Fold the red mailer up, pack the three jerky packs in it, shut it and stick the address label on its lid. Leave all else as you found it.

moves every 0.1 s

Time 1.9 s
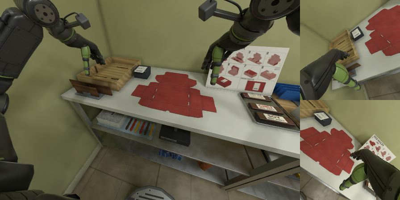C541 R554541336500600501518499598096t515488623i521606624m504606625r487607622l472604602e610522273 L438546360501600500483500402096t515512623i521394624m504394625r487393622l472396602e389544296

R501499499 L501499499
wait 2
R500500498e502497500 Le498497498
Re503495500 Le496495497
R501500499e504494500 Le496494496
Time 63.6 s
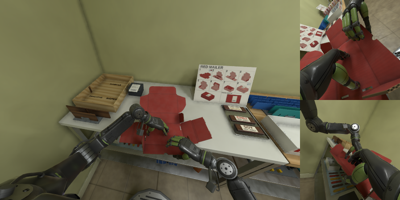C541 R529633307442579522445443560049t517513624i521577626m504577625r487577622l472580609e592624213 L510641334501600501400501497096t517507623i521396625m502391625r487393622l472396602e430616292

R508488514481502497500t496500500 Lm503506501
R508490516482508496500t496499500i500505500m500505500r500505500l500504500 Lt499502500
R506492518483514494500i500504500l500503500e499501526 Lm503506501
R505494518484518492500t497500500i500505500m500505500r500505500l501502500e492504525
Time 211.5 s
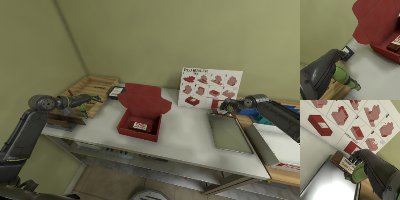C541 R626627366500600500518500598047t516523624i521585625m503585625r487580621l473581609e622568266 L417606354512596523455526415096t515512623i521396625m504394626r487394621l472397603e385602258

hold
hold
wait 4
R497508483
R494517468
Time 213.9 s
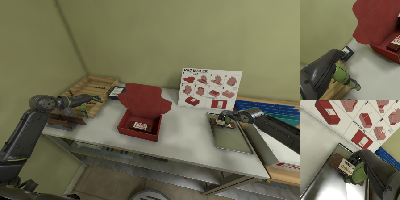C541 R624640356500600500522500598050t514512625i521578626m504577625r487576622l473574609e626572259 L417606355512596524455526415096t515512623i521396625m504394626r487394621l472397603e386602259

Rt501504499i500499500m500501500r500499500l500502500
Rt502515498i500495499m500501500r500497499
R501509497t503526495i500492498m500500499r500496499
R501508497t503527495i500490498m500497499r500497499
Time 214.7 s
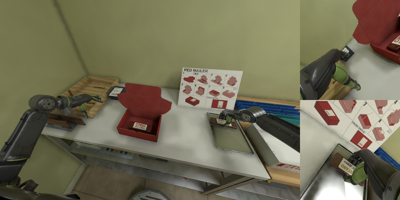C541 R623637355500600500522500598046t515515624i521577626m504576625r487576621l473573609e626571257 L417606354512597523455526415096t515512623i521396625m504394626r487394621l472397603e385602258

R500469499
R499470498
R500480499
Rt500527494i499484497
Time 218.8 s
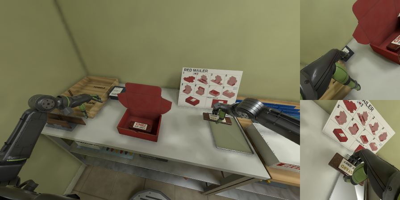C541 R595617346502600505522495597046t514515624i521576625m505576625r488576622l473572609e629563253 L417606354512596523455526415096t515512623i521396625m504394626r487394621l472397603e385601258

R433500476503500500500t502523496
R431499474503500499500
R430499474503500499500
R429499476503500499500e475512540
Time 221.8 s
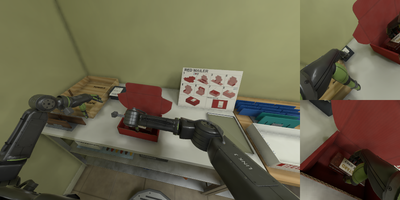C541 R484635346500600500523500597051t514512624i521579625m504577625r488577622l473574609e552584298 L418606354512596523455526415096t515512623i521396625m504394626r487394621l472397603e386601258

Rt500493500i500508500m500509500r500509500l500515500
Rt501495500m500507501r500508500
Rt501498500i500504500
Rt501501500m500501500
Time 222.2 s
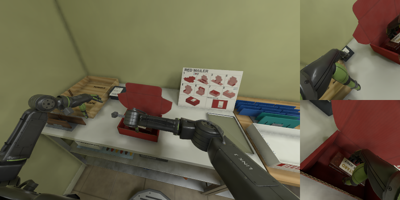C541 R484635346500600500523500597063t515507624i521585625m504585626r488586622l473588609e552584298 L418606354512596523455526415096t515512623i521396625m504394626r487394621l472397603e386601258

R501487499
R501468499
R503463498503500499500
R507471495508500498500
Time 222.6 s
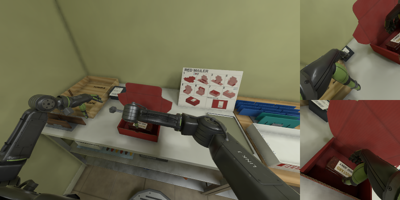C541 R484625346500600502523498597062t515508624i521585625m504585625r488586622l473588609e553580300 L418606354512596523455526415096t515512623i521396625m504394626r487394621l472397603e386601258

R510479494510500498500
R513484493511500497500e511490503
R522490491508500498500
R537494489504500499500
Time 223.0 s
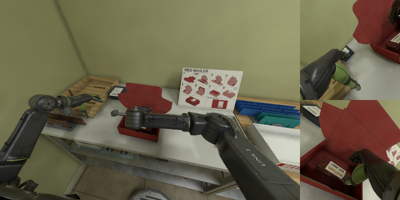C541 R493618343504598517523483596062t515508625i521585625m504585625r488586622l473588609e560576301 L418606354512596523455526415096t515512623i521396625m504394626r487394621l472397603e386601258

R549498486
R556499484e553500489
R561499482e558497484
R566498481e563496476
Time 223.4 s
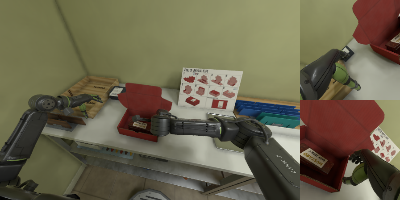C541 R517617336504598518523482596062t515508625i521585625m504585625r488586622l473588609e583577296 L418606354512596523455526415096t515512623i521396625m504394626r487394621l472397603e386601258

R571499480e568495466
R575499479499500500500t500501500i500499500m500499500r500499500e568490456
R571495480497499503500t500505500i500495500m500495500r500495500l500496500e566487446
R562488484496497508500e561481438
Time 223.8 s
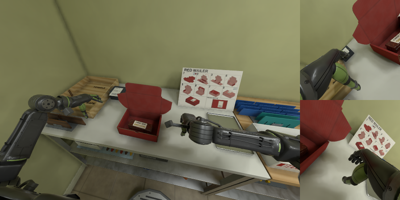C541 R548616329500599515522485596057t515510625i521582626m504582625r488583622l473585610e613573277 L417606354512596523455526415096t515512623i521396625m504394626r487394621l472397603e385602258

R558485486495496512500t500504500i500495500m500495500r500495500l500496500
R557484486494495513500t500504500i500496500m500496500r500496500l499496500
R557484486494495513500t500504500
R557484487495496513500i500498500m500499500
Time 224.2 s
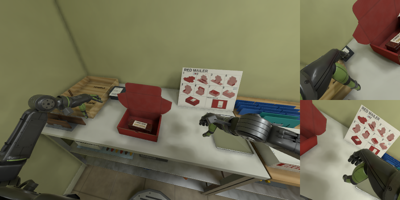C541 R572609323481598506516497599047t515515625i521578626m504578625r488578622l472580610e632563246 L417606354512596523455526415096t515512623i521396625m504394626r487394621l472397603e385602258

R542487491497497510500t500510499i500494500m500497500
R518493496t500504500i500497500m500499500
Rt500499500i500501500
Rm500501500
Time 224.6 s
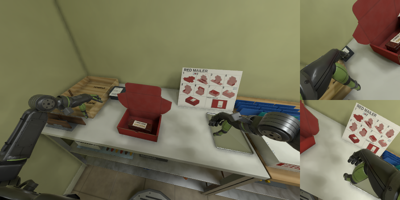C541 R579607321475597504514500599042t515519624i521576626m504576625r488578622l472580610e635560233 L417606354512596523455526415096t515512623i521396625m504394626r487394621l472397603e385601258

hold
hold
Rt500499500
hold
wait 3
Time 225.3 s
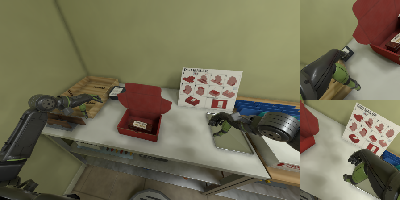C541 R579607321475597504514500599045t515516624i521577626m504577625r488578622l472580610e635560234 L417606354512596523455526415096t515512623i521396625m504394626r487394621l472397603e385601258

hold
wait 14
B500504500
B500515499
B500529499
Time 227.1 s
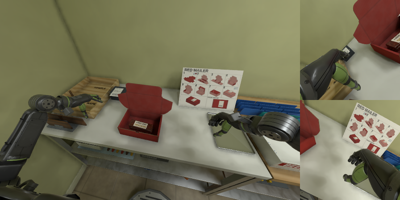C541 R578608321474597504514500599045t515516624i521577626m504577625r488578622l472580610e634560234 L416605354511597524455526415096t515512623i521396625m504394626r487394621l472397603e384602258

R494497500500500500500 B499542498
B499549498
R496498499 B500552498
B500550498
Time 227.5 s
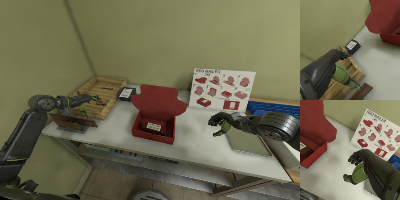C541 R579607321475597504514500599045t515516624i521577626m504577625r488578622l472580610e638560233 L417607354512596523455526415096t515512623i521396625m504394626r487394621l472397603e389602258

B499542498
B499531498
B500517499
hold
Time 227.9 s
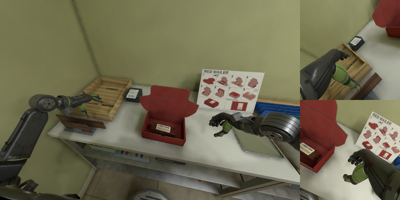C541 R581607321475597504514500599045t515516624i521577626m504577625r488578622l472580610e637560232 L419606354512596523455526415096t515512623i521396625m504394626r487394621l472397603e388601258

hold
hold
hold
hold
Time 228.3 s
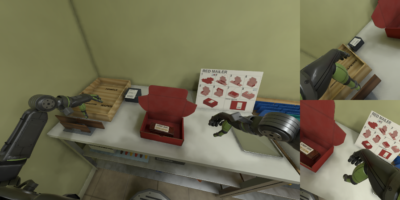C541 R579607321474596503514500599045t515516624i521577626m504577625r488578622l472580610e634560233 L417606354512597523455526415096t515512623i521396625m504394626r487394621l472397603e385601258

hold
hold
hold
hold
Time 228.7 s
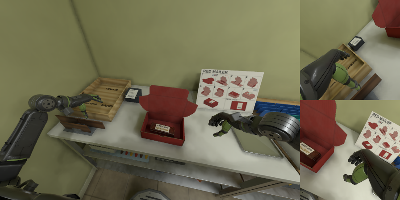C541 R579607321474597504514500599045t515516624i521577626m504577625r488578622l472580610e635560233 L417606354512596523455526415096t515512623i521396625m504394626r487394621l472397603e386601258

hold
hold
hold
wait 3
R486501502511494496500t500498500i500502500m500502500r500502500l500502500 L517499505490501490500t500495501i500503501m500502500r500503500l500502501
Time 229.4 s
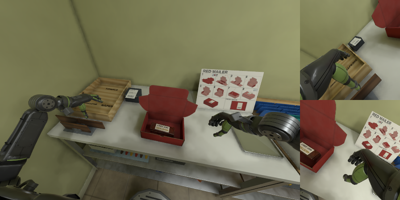C541 R579607321474597504514500599045t515516624i521577626m504577625r488578622l472580610e635560233 L417606354512596523455526415096t515512623i521396625m504394626r487394621l472397603e385601258

R471503504522489492500t500486500i500514500m500514500r500514500l500512499 L534499511480501480500t500483502i500512501m500512500r500512500l500510505
R464504506525488492500t500476500i500525500m500524501r500520500l500520495 L539498515477501478500t500484501r500512500l500510505
R463504507524489493500t500475498i500522499m500525500r500522500l500517494 L540499516478501478500t500488500i500510499m500511500r500512500l500511504
R462504508523490493500l500512494 L541500517480501479500t500490500i500509500m500511500r500512500l500511502
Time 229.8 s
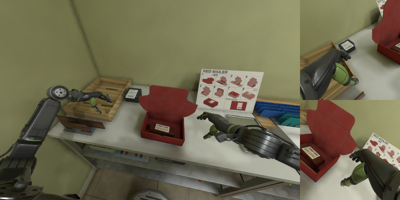C541 R568608325482594529498470595084t515498625i521598626m504596626r488595622l472596606e634566237 L432606358538592496459513410075t515497625i521408626m504405626r487405622l473407608e390599275

R462503509522492493500i500505498r500508499l500506497 L541501518481501481500t500488500i500511500m500512500r500512500l500509501
R462503510520493494500i500503499r500504499 L540500519482500482500t500494500i500511500m500512500r500511500l500504500
R462503511519495495500e483534527 L540500519484500484500t500496500i500503500m500505500r500505500l500503500
R458503515516501498500r500501500e473540537 L540501520485501485500t500498500i500504500m500505500r500504500l500503500
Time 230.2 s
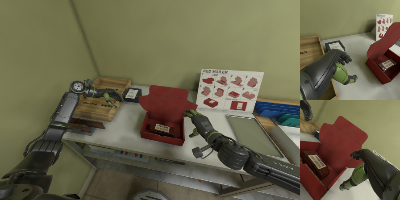C541 R551610330485583554484444581096t515488623i521606624m504606625r488606621l472604602e628580247 L450606366562573472460498408051t515486625i521420626m504419626r487420622l473418610e403601290

R453503519512507500500e460546546 L540501520487501486500t500492499i500505499m500502499
R451504522510511501500e448547548 L540501521488500488500t500498500i500503500m500503500
R452505523509513501500e439544543 L539501522490500491500t501490498i500506499m500504499
R456511524509517500500e431542536 L539505527495500495500t500502500i500499500m500501500
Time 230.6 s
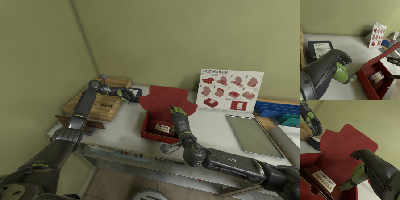C541 R528612340494570571495429570096t515488623i521606624m504606625r488607621l472605602e606599266 L470606376575550456457487411041t515480624i521425625m504423625r487422622l473420609e418599302

R464517524509520499500e430535527 L536507530499499498500i500498500
R478518516506513500500 L523505520
R493515506502504500500
R502513501
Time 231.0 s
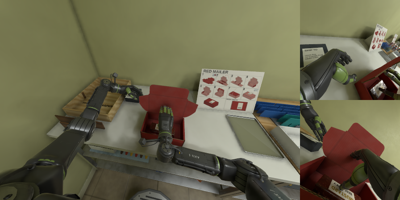C541 R518619348508564576507423563096t515489623i521606624m504606625r488607621l472605602e587610272 L480609385576548456457487411045t515483624i521423625m504423625r487422622l473420609e428594309

R503513500
R503512501
Rt500491498
Rt501487497
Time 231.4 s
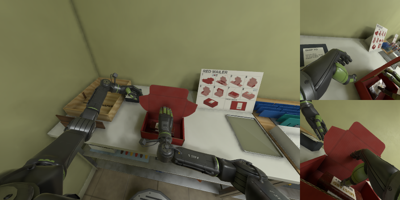C541 R518621349508564576507423564092t515498625i521606624m504606625r488607621l472605602e587610273 L480609386576548457457487411045t515483624i521423625m504423625r487422622l473420609e428594311

Rt501484495
Rt501482494
Rt501480493
R502508500t500478492
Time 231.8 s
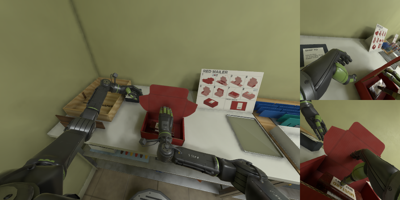C541 R518620349508564576508423564092t515498626i521606624m504605625r488607621l472605602e587610273 L480609386576548457457487411045t515483624i521423625m504423625r487422622l473420609e428594310

Rt500477491m499502500 L501498499
Rt501475490
Rt501474490 L501499499
Rt501473489m500503500
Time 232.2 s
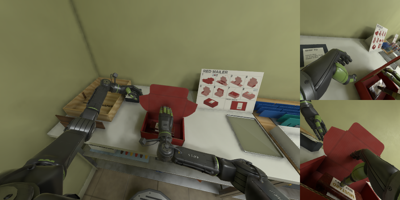C541 R518620349508564577508423563095t515495625i521606624m504605626r488607621l472605602e587610273 L480609385576548457457487411045t515483624i521423625m504423625r487422622l473420609e428594310

Rt501472488
Rt501472487m500503499
Rt501471487
Rt501470486
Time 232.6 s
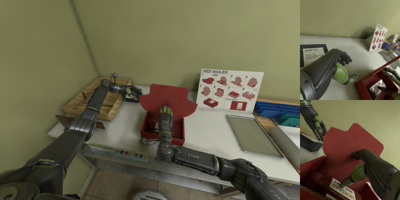C541 R518619349508564577508423563096t515493625i521606624m504607625r488607621l472605602e587610273 L480609385576548457457487411045t515483624i521423625m504423625r487422622l473420609e428594310

R502511498499500499500t501470486
R502512498
Rt501472487
Rt501473487
Rm500501500
